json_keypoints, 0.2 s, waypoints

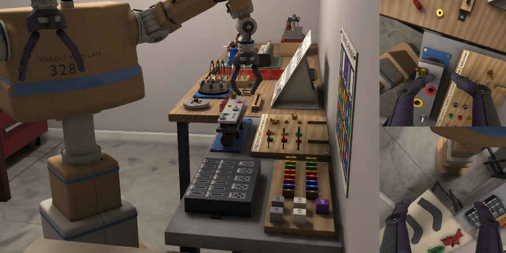R 278 -152 1175, 0 0 -100, 0 100 0, 126, tips 0 -74 146, 0 74 147. L 115 606 965, -1 0 -100, 49 87 0, 32, tips 0 24 146, 0 -25 147. Base. Camera 1426 -537 1403, -79 53 -31, 57 82 -3
{"right": {"points": [278.4, -151.4, 1295.4, 278.3, -224.9, 1175.7, 278.2, -78.8, 1175.1], "thumb": [0.0, -74.4, 146.1], "index": [0.0, 73.7, 146.7]}, "left": {"points": [116.3, 606.4, 1085.1, 128.2, 629.1, 965.0, 102.5, 583.7, 965.2], "thumb": [0.0, 24.1, 145.9], "index": [0.0, -24.7, 146.7]}, "base": [0.0, 0.0, 0.000]}

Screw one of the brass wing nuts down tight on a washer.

{"right": {"points": [279.3, -152.9, 1295.0, 279.3, -226.2, 1175.2, 279.1, -80.1, 1174.9], "index": [0.0, 73.6, 146.8]}, "left": {"points": [114.8, 579.2, 1084.6, 126.1, 600.7, 964.6, 103.2, 558.2, 964.5], "thumb": [0.0, 23.8, 145.8], "index": [0.0, -21.5, 146.3]}, "base": [0.1, 0.0, 0.000]}
